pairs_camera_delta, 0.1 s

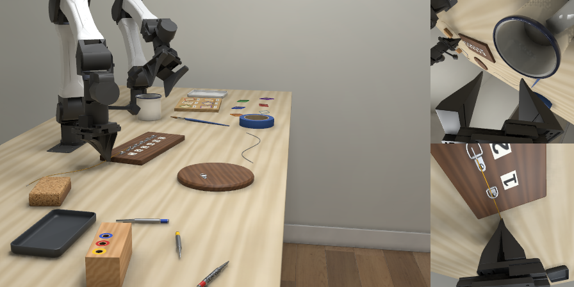R -267 34 1470, -2 99 16, 88 9 -46, 0. L -187 -180 1935, 18 79 -59, 63 37 68, 75. Camera 432, 1 -97 -26

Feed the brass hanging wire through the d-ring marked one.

R: position x=+0 y=+0 z=+0 grip=+14 | L: position x=+0 y=+0 z=+0
